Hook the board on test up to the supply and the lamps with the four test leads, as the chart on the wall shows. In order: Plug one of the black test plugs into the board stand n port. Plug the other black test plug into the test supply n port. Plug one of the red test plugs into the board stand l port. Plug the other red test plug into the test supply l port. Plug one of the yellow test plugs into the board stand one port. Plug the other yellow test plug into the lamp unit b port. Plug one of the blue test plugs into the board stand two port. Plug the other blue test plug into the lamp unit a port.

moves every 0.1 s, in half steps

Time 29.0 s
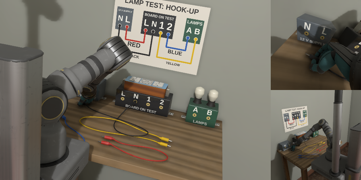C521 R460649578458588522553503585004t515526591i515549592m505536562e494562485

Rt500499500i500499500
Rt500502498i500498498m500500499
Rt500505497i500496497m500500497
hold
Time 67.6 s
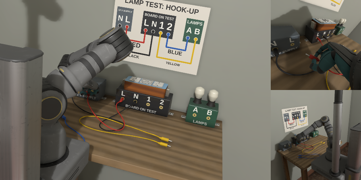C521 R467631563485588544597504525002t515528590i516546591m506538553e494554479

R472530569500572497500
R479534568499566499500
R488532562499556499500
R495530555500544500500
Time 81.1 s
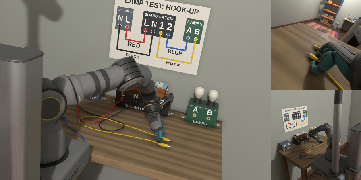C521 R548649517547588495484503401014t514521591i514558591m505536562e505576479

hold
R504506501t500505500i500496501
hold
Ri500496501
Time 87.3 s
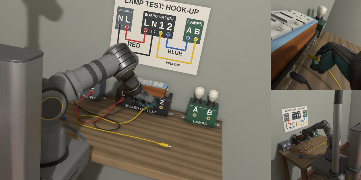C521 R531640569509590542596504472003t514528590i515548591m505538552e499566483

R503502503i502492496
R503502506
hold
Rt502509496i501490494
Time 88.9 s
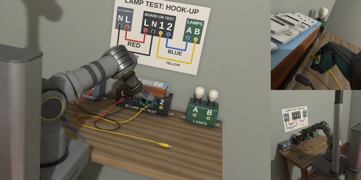C521 R532640572509590542596503472002t512529590i515548591m505538553e498568485

R501508516
R501508516
R500504511
hold
R500502511
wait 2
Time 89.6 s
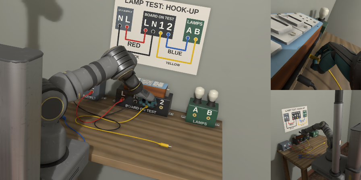C521 R532640573509590542596503472002t513529590i515548591m505538553e497569486

hold
R503502503
R501502496
R502504493
R502504493
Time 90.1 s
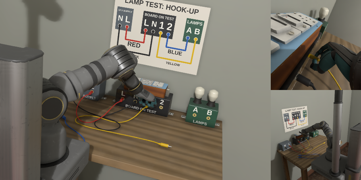C521 R532640572509590542596503473002t514529590i515547591m505538553e498568485

hold
R501502496t504512494i503487491m500500499
Rt503508497i502491494
hold
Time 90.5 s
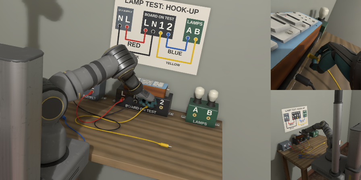C521 R532640572509590542596503473002t516528590i516547591m505538552e498568485

Rt502511495i502489493
Rt501507497i500492494
hold
Rt502509496i501490494
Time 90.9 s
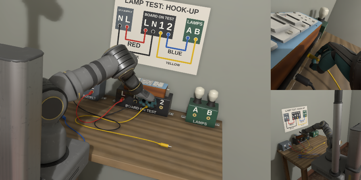C521 R532640572509590542596503473002t515528590i515547591m505538552e498568484

Rt502508497i502492496
R503502500t500503499i500497499
Rt499500500i497500499
Rt500499500i498501499
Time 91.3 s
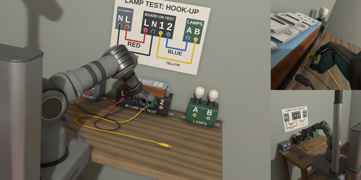C521 R532640572509590542596503473004t515527591i516548592m505538552e498568484

Rt500498500i499502499
Rt500497500i499502500
R503500500t500494500i499507499m500500502
R500494497t499493500i499508500m500499505
R500484492t499496500m500498506
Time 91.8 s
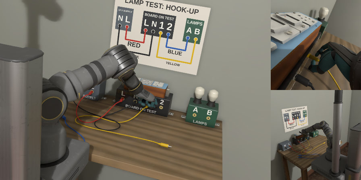C521 R532640572509590542596503473012t515522591i515555591m505538554e498568484

R499470484t499499500m500499506e502474484
R499458479m500500505e503466477
R498452477m500500504
R498454477
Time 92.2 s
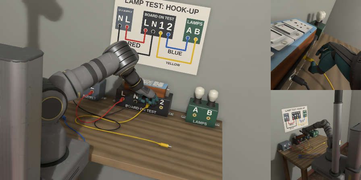C521 R532634569509590542596503473014t514521591i514558591m505537561e499564481

R499468484
hold
R500496497
hold
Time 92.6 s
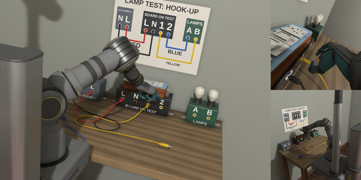C521 R531630567509590542596503473014t514521591i514558591m505536562e499560479

hold
hold
hold
R501500499
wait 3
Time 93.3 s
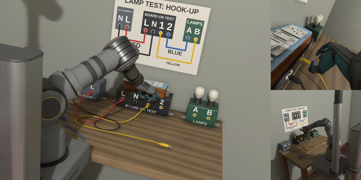C521 R531630567509590542596503473014t514521591i514558591m505536562e499560479

hold
R502486484500504500500
R502470467500510500500
R504460446500524500500
R505464428500536500500
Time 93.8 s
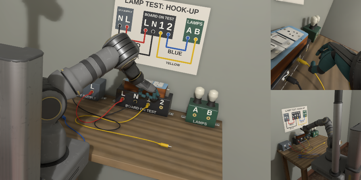C521 R531626563511590542595503469014t514521591i514558591m505536562e499557476

R507474412500548500500
R507484398500558500500
R507492384501566499500e491466470
R509498371501570499500
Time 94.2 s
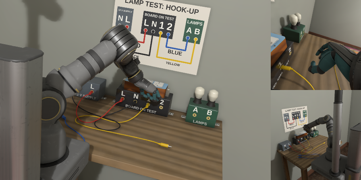C521 R532622549522590538583503444014t514521591i514558591m505536562e497550471

R509502366501574499500
R512504363501576499500
R510510364501578499500
R512518369499576499500
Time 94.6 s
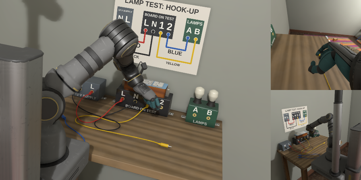C521 R534622528536589528555504417014t514521591i514558591m505536562e497546465

R512532380499574499500
R513546396499570499500e518516493
R518558421499564499500
R522566445499556499500
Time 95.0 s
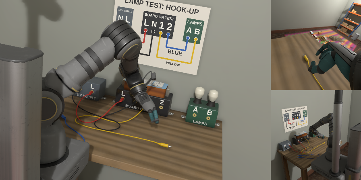C521 R536628510545588513521504402014t514521591i514558591m505536562e499547463

R526564469499544499500
R524556485499530499500
R517538495500518500500
R511522497
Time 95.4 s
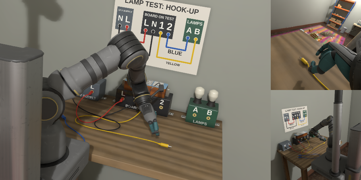C521 R539636506547588503501503400014t514521591i514558591m505536562e503554466

hold
hold
hold
R516522499
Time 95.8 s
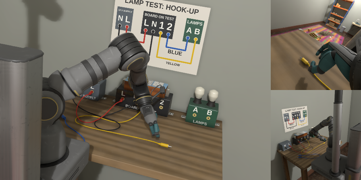C521 R540637506547588502499503400014t514521591i514558591m505536562e503555466

R530540499500502500500
R538556499
R538558499
R530552499501502499500
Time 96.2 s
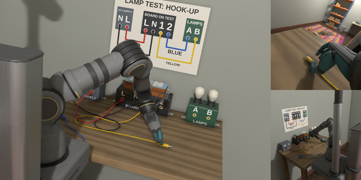C521 R545645506547588502498503400014t514521591i514558591m505536562e505560468

R518542499
R511530500500502500500
R506520500
hold
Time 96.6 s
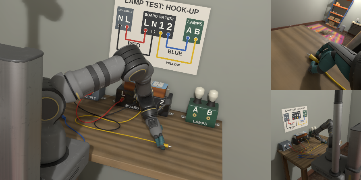C521 R546649505547588501497503400014t514521591i514558591m505536562e507564469

R503508500
hold
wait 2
Rt500505500i500496501
R503506500
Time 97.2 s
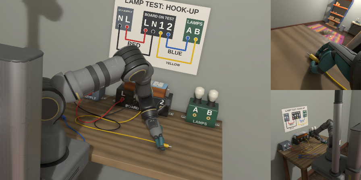C521 R546649505547588501497503400013t514521591i514557591m505536562e507564470

Ri500495500
Ri501495500
R501504501i501495500
Rt500502500i500495500
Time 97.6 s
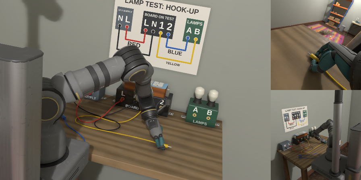C521 R546649505547588501497503400006t514526591i515551591m505536562e507564470

Rt500502500i500495500
Rt500499500i499500500
R503506500t500501499i500498499
Rt501504497i501496497m500500498
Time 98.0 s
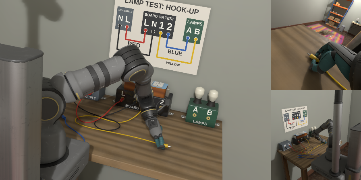C521 R546649505547588501497503400005t514526591i515549592m505536562e507564470

Rt501506497i501494497m500500497
hold
Rt501504499i501496499m500500497
Rt500502500i500498500m500500497
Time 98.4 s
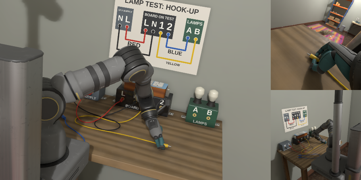C521 R546650505547588501497503400003t515527590i516548591m505536559e507564470

hold
R503492500t500503499i500497499m500500497
R503474500t501504498i501496498
R503448500i501497499m500500498
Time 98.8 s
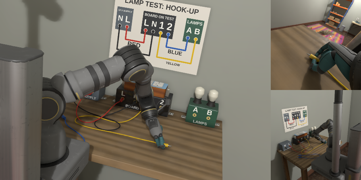C521 R546648505547588501497503400003t514527590i515548591m506536555e507563469

R501424501t500502499i500498499m500501499
R501414501
R501414501m500501501
R503426500m500500501
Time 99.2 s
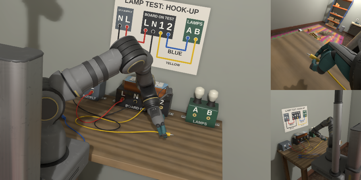C521 R546636505547588501497503400004t514527590i515548591m506537554e504556467

R503440500t501503500i501497499
R503458500
hold
hold
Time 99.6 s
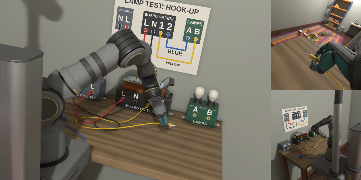C521 R546628505547588501497503400004t515527591i516548592m506537555e502552465

hold
hold
hold
B501496500
B503484500
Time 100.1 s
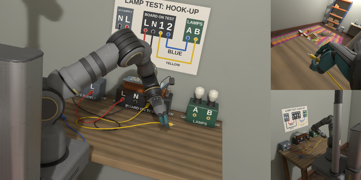C521 R546627505547588501497503400004t515527591i516548592m506537555e502552465

B507468500
B510454500
B512448500
B511448500
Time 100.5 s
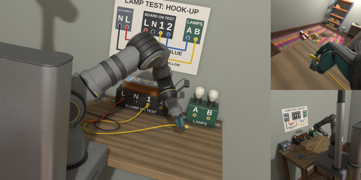C521 R563627505547588501497503400004t515527591i516548592m506537555e519552464

B510457501
B506471501
hold
hold
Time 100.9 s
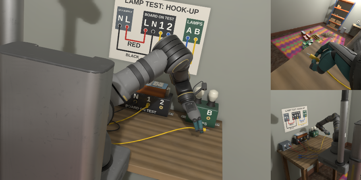C521 R577628504546589501497503400004t515527591i516548592m506537555e531552464

hold
hold
hold
hold
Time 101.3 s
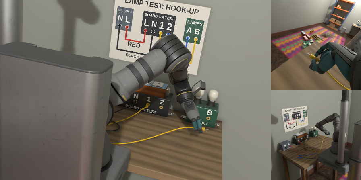C521 R576627504547588501497503400004t515527591i516548592m506537555e531551464

R500502500
hold
hold
hold
R511508520500496500500t500504498i500495498
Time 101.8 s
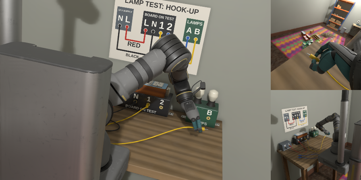C521 R576627504547588501497503400004t515527591i516548592m506537555e531551464

R521512538500492500500t501505498i501494497m500500499
R528514551500478500500t501506498
R528514551500464500500t501507497i501493496m500501498
R528512551500452500500t501508497i501492496
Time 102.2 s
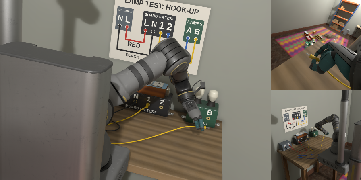C521 R579629511546588505506503400003t515527591i516547592m506537554e531555468

R528510551500444500500t501509496i501491495
R530510557500436500500t501510495i502491495
R534508561500430500500t502512494i502490494
R537508564501426499500t502513494i502489493
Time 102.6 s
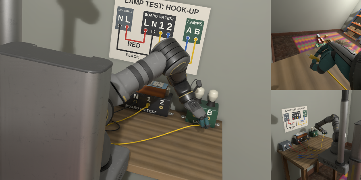C521 R583630520542589519537503407002t514528590i517547592m506538553e531555468

R537510564501424499500
R537516564503424500500
R536522563500424500500e517510478
R534526561501426501500
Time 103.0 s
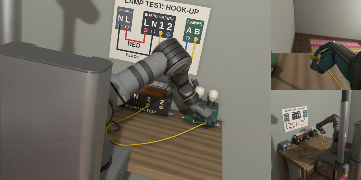C521 R589632530531589534570503429002t514528590i518547592m506538553e532555466

R533528560500430500500
R529528556503434500500
R526526550503440500500
R522524546503450500500
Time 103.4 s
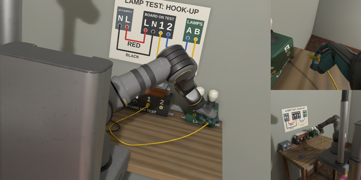C521 R593636540517589543591503458002t514528590i518547592m506538553e536559464

R518522541501462499500
R512516530501476499500
hold
Rt503508497i500491495m500500499
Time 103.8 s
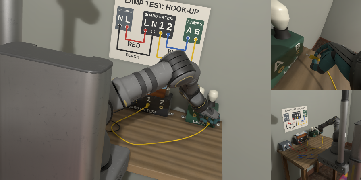C521 R595638545510588546596503474002t514528590i518547592m506538553e537562464

Rt503505498i499494497
hold
hold
hold
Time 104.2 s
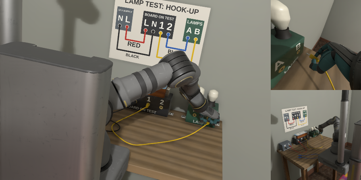C521 R595639545509588546597503475003t516528591i515547592m506538552e537562464

hold
hold
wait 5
R505508511494494503500
R508514523490490504500
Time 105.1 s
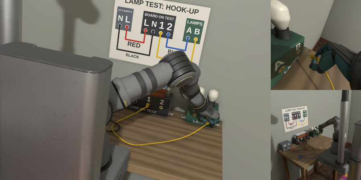C521 R595639545509588546597503475003t516527591i515547592m506538552e537562464

R509516530486486505500
R507512530484484504500
R507506524489488503500
R505504520
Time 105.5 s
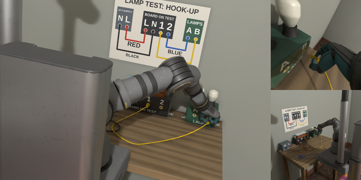C521 R596640550504592539598504482003t516527591i515547592m506538552e538567468

R505504514
R504502513t499506498
hold
R501502507
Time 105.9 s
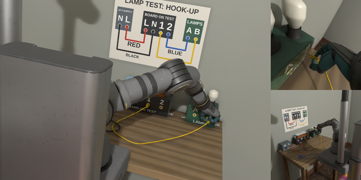C521 R597640552503592538598504483003t515527591i515547592m506538552e537569470

R501502504
hold
R501502501
hold
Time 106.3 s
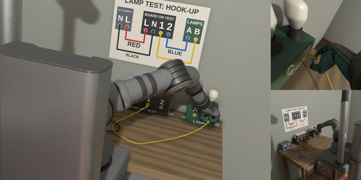C521 R597640552503592538598504483003t514527591i515547592m506538552e537570470

hold
hold
hold
hold
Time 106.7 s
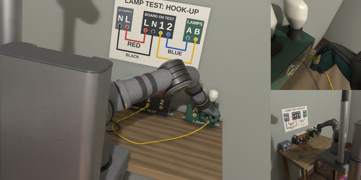C521 R597641552503592538598504483003t514527591i515547592m506538552e537570470

hold
hold
hold
hold
